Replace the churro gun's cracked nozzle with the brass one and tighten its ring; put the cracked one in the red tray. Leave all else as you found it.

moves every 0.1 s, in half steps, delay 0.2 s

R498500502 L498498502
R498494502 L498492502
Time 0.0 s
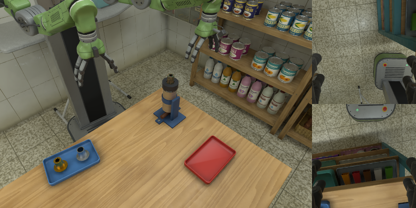C544 R441623418500600500582500558126t518426647i518574647m482574647r482426647e379586457 L550623458500600500418500442126t518574647i518426647m482426647r482574647e486576498

R498480502e502482500 L498478502e500482498
R498464500e500466500 L498464500e500468498
R498458500e500460500 L498458500e500460498
R496466502e500466500 L496464502e500464500
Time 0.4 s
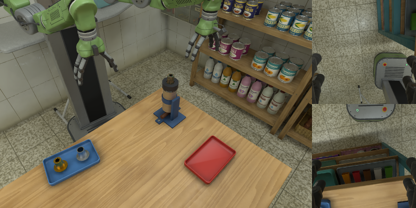C544 R441620418500600500582500558126t518426647i518574647m482574647r482426647e379585457 L550620458500600500418500442126t518574647i518426647m482426647r482574647e486574498

R496480502e500480500 L496480502e500478500
hold
hold
hold
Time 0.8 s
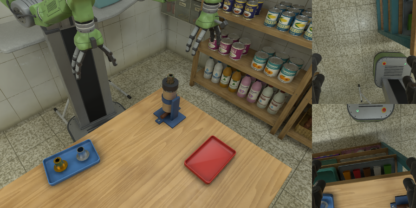C544 R441615418500600500582500558126t518426647i518574647m482574647r482426647e379578457 L550615458500600500418500442126t518574647i518426647m482426647r482574647e486567498

hold
R497494492498498498500 L485490492496528498500t500499500i500501500m500501500r500499500
R496488481496496496500 L471484485494556497500t500493500i500507500m500507500r500493500
R497486476495496493500 L462480480494570495500t500488500i500512500m500512500r500488500
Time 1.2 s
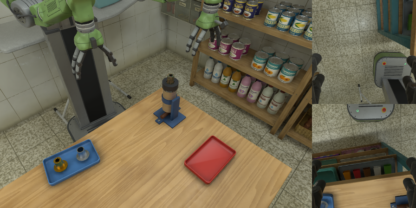C544 R441615418500600500582500558126t518426647i518574647m482574647r482426647e379578457 L550615458500600500418500442126t518574647i518426647m482426647r482574647e486567497

R495488473495496493500 L462482478494572495500t500489500i500511500m500511500r500489500
R495486469495494491500 L462482476495572493500t500491500i500509500m500509500r500491500
R496482463493494491500 L464482478495572493500i500504500m500504500r500496500
R496482461493492491500 L464482478495572493500t500503501i500504501m500504501r500496501
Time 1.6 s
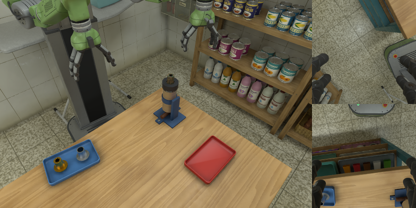C544 R440612412504600497580499560126t518426647i518574647m482574647r482426647e379579456 L543611453502600495400502491108t518562647i518438647m482438647r482562647e481569498

R498480460491492491500 L466482478495572493500t500495501i500517501m500517501r500483501
R496480459491492491500 L464482478495572491500t500500499i500501500m500501500r500499500
R496480457491492491500 L464482480497570490500t500496500i500504500m500504500r500496500
R494478457491492491500 L464482478497570490500t500501499i500492499m500492499r500508499
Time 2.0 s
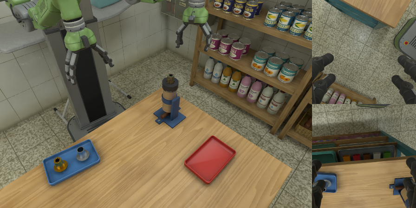C544 R440609405510599493576497564126t518426647i518574647m482574647r482426647e381581454 L537608448504599490407507536100t518561648i518445648m482445648r482555648e477571499

R494478457491494493500 L464482478497570488500
R496480457491494493500e506494485 L464484478497572488500
R496480457491492491500e503490486 L464482478497572488500
R496478457491492491500 L464482480499570486500
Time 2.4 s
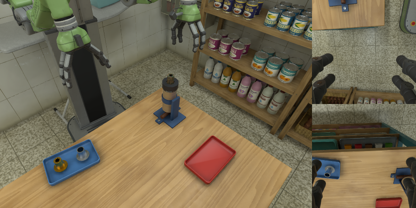C544 R440604394518598487572496569126t518426647i518574647m482574647r482426647e382582450 L529604443506599485444516581099t518558647i518443647m482443647r482557647e473574499

R496478457491492493500 L464482480499570486500
R496478457491492493500 L466482478499570486500
R496480459493494493500 L466484478500570484500
R496480459493494493500 L466484478500570482500
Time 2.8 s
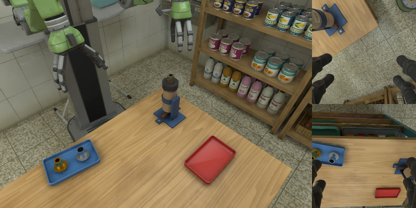C544 R440600385524596482567497574126t518426647i518574647m482574647r482426647e383581447 L522600438507598480493520598100t518558647i518442647m482442647r482558647e471576499

R496480459491494493500 L464482478500570482500e488500499
R496480459490494495500e503502486 L464482478502568482500e490500495
R496482461492494495500 L464482480502568482500e490500495
R497484468494494495500e503494486 L464482478502570480500e492500495
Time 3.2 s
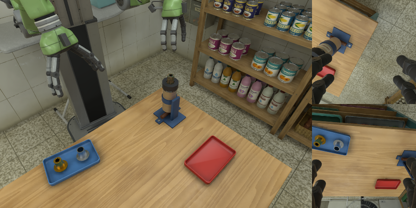C544 R440596375529593479564498577126t518426647i518574647m482574647r482426647e385581442 L515597433509597476544517588100t518558647i518442647m482442647r482558647e468578499

R499486474494494495500 L464482478502570480500e490498495
R498488478494496497500e501496492 L466482480502568480500e493500493
R498488480494498497500 L470484483500562482500e492500495
R497490488 L479490488499540488500
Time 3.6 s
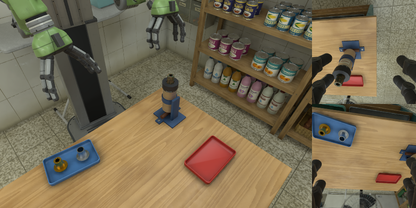C544 R440593368533591476560499580126t518426647i518574647m482574647r482426647e386580438 L508593428510596473583506555100t518558647i518442647m482442647r482558647e466577498

hold
hold
hold
L500498504
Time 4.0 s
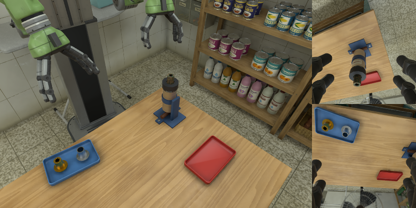C544 R439592366534591475560500580126t518426647i518574647m482574647r482426647e386579436 L504592425511595471594500534100t518558647i518442647m482442647r482558647e465578497

hold
hold
R498498504
hold
R500498504
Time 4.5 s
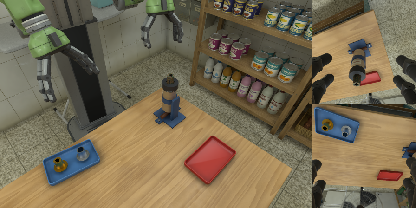C544 R439592366534591475560500580126t518426647i518574647m482574647r482426647e386579436 L504592426511595471594500534100t518558647i518442647m482442647r482558647e465578497

R500498504500498500500
hold
B503503501
B513510504
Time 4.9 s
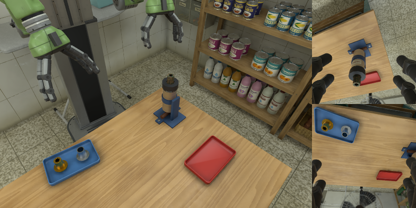C544 R440592366534591475559500581126t518426647i518574647m482574647r482426647e386579437 L504592426511595471594500534100t518558647i518442647m482442647r482558647e465578497

R502500500 B526520509
B536528513
B541532514
R516504498 B539530513
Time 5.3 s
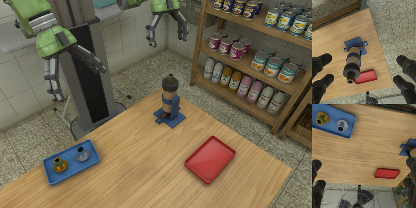C544 R448591365536590475558500582126t518426647i518574647m482574647r482426647e393579434 L512591425512595471593499536100t518558647i518442647m482442647r482558647e471578496

B531524510
B517514506
hold
hold
